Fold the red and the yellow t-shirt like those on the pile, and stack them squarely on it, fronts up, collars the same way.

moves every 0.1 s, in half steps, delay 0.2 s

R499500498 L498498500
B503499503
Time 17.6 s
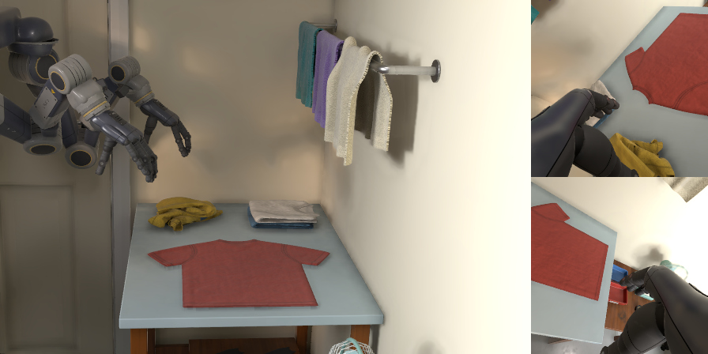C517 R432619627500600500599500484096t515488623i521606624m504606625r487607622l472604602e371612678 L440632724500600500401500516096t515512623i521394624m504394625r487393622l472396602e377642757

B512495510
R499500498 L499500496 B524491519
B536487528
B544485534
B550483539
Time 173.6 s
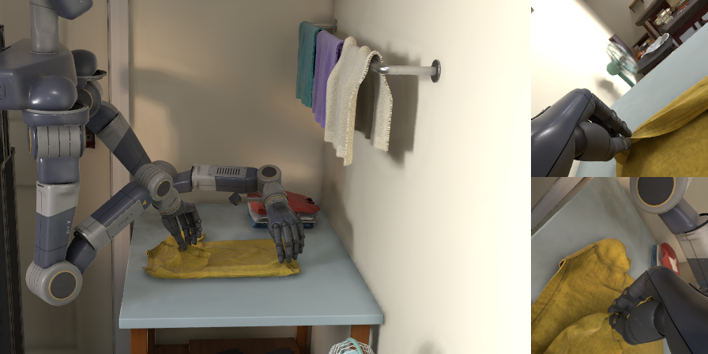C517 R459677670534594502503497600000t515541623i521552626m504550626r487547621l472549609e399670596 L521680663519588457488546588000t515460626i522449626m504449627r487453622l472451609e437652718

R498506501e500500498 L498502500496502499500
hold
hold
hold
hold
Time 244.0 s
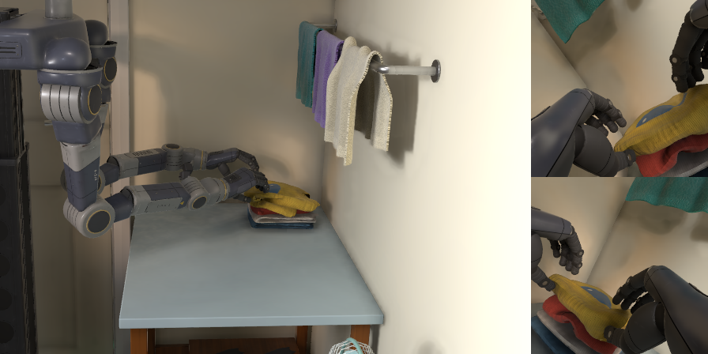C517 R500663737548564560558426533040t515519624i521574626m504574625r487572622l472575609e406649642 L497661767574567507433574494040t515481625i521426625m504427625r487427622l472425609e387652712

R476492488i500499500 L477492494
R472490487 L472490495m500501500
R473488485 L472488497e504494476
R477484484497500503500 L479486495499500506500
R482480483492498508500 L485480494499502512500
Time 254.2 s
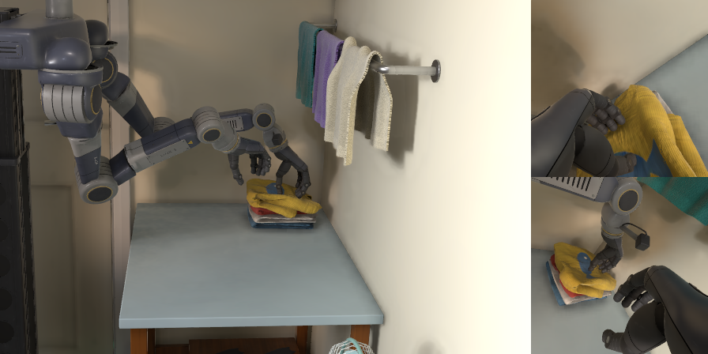C517 R497641704518595525563469571041t515519624i521574626m504574626r487575622l473577609e406636666 L528667753486599497402486485041t515481624i521425625m504426625r488425622l472423609e434631757

hold
hold
hold
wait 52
Rt500496500i500504500m500504500r500504500l500504500 L499486498t500504500i500496501m500495500r500495500l500495500
Rt500488500i500512500m500512500r500512500l500512500 L499472498t500512500i500488501m500486500r500487500l500487500
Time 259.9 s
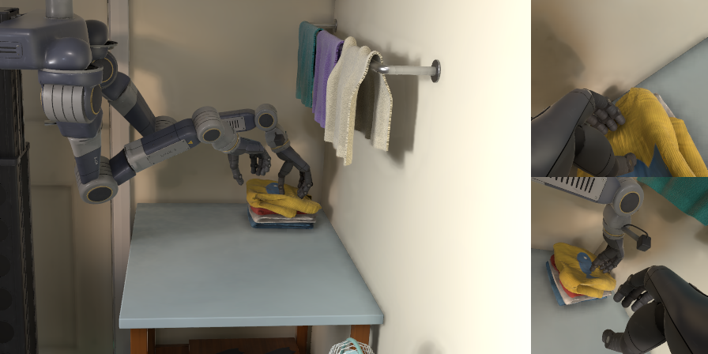C517 R497640704518595525563469571041t515519624i521574626m504574626r487575622l473577609e406636666 L530667753487599497402486485041t515481624i521425625m504426625r488425622l472423609e435630757

Rt500480500i500520500m500520500r500519500l500518497 L499460498t500520500i500480500m500479500r500480500l501484498
Rt500477500i500521500m500524500r500523500l500520494 L496452499t501521501i500477500m500475500r500477500l501483495e511482513
R495498495500502500500t500480498i500520498m500520499r501517500l499516493 L494450499501500494500t501520498i500483499m500480499r500483500l501489495
R491498494m500512499 L486454498503500488500t500512498i500492499
R483496485498504500500r500506500 L470448496502502484500i500496499r500495500l499493497
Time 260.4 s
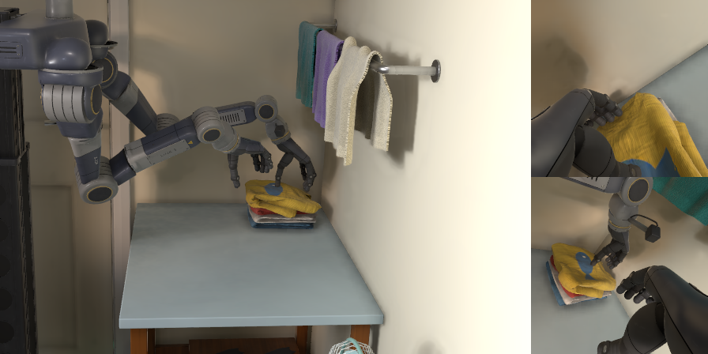C517 R497640704518595525563469571087t515496625i521598626m504598626r487598622l472599605e406636666 L530658753487599498402487485088t515504625i521401626m504401626r488401622l473404607e436628759

R477494478499504498500l500501500 L453438496503502480500
R474494473500504498500 L439438497503502478500
R472494470500504498500 L433446495503502478500
R473494468500506498500 L429456496503504482500l500500501
R473494468500506498500 L424464497502504484500e440532491
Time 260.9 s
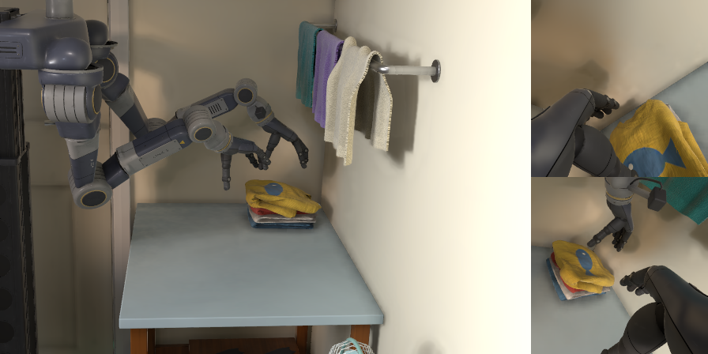C517 R492639699520595524565469569096t515488623i521606624m504606625r487607622l472604602e401640661 L519643753506600500401506486096t515512623i521394624m504393625r488393622l472396602e423636760

R473494466500504498500 L420470496502504486500l500500501e438532484
R475494467500504498500 L419474496502504486500
R476494465500504498500 L419476496501504488500
R475494467500504498500e484510473 L417480495502502490500
R475494467e485510469 L419482496502502490500l500499500
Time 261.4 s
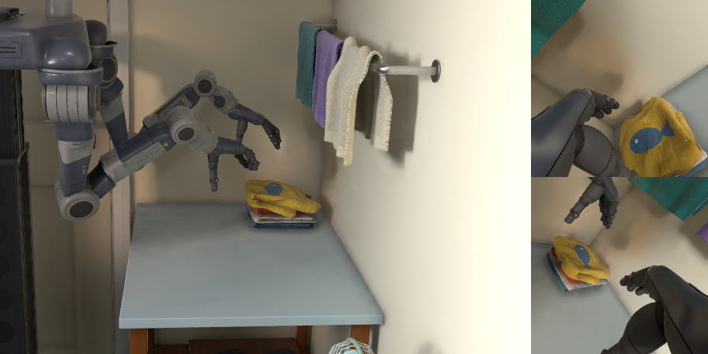C517 R485638691524594523568467565096t515488623i521606624m504606625r487607622l472603603e396645651 L498634753522598502403522489096t515512623i521394624m504393625r488393622l472396602e406645753

R475496467500504500500e495518453 L422484497500502492500
R480498472e503520449 L436488498500502494500
R487498480e506514458 L455494497501502496500
Re505508479 L476498498
hold
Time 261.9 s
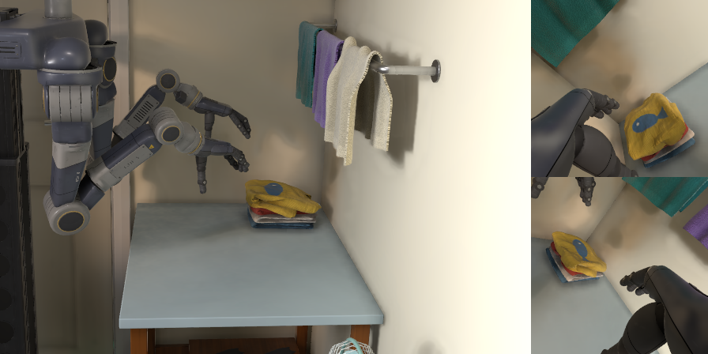C517 R480637683525594523570466563096t515488623i521606624m504606625r487607622l472603603e395649640 L479629752531595502405531491096t515512623i521394624m504393625r488393622l472395602e394651738

hold
hold
hold
hold
hold
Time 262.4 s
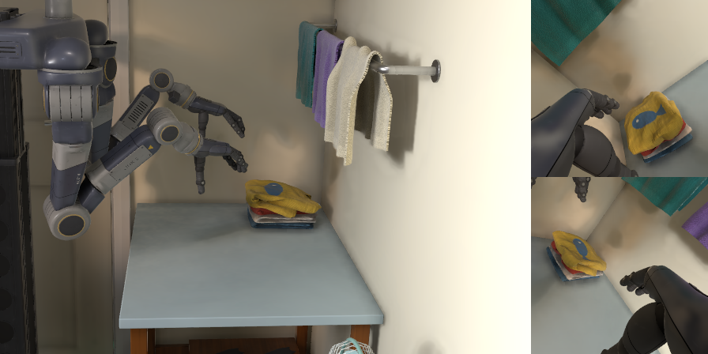C517 R479637682525594523570466563096t515488623i521606624m504606625r487607622l472603603e395649639 L477630752530595503405531491096t515512623i521394624m504393625r488393622l472395602e394651738

hold
hold
hold
hold
hold
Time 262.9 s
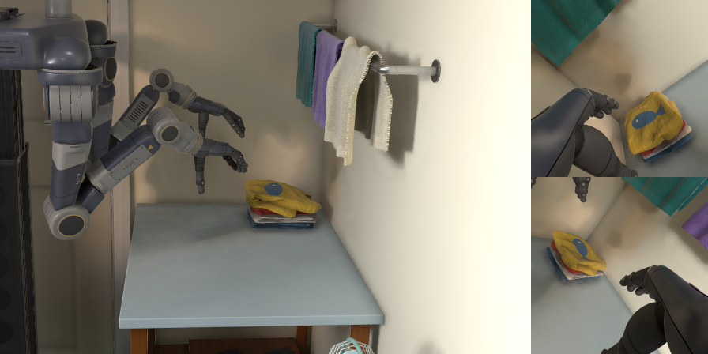C517 R479637682525594523570466563096t515488623i521606624m504606625r487607622l472603603e395649639 L477630752530595503405530491096t515512623i521394624m504393625r488393622l472395602e394651738

hold
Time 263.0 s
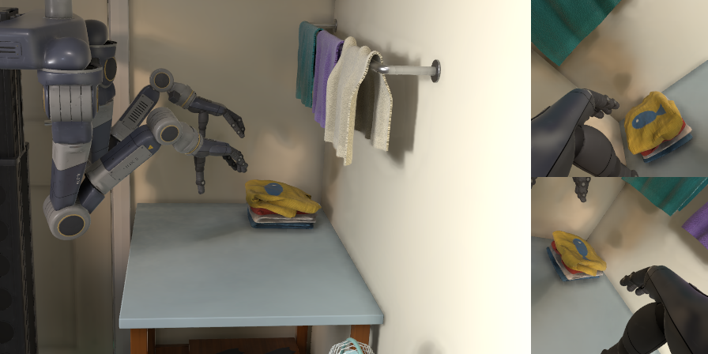C517 R479637682525594523570466563096t515488623i521606624m504606625r487607622l472603603e395649639 L477630752530595503405530491096t515512623i521394624m504393625r488393622l472395602e394651738

hold
hold
hold
hold
hold
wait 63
done
